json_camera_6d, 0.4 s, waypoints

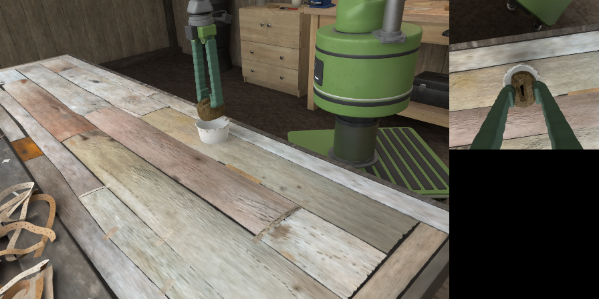R -45 -158 1066, 9 87 48, 64 32 -69, 43. Camera 527, -8 -87 -49
{"arm": {"position": [-0.045, -0.158, 1.066], "rotation": [0.760, -0.373, 0.533, 0.644, 0.320, -0.694], "gripper": 0.043}}

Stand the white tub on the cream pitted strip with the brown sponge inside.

{"arm": {"position": [-0.049, -0.160, 1.070], "rotation": [0.760, -0.371, 0.533, 0.645, 0.328, -0.690], "gripper": 0.042}}
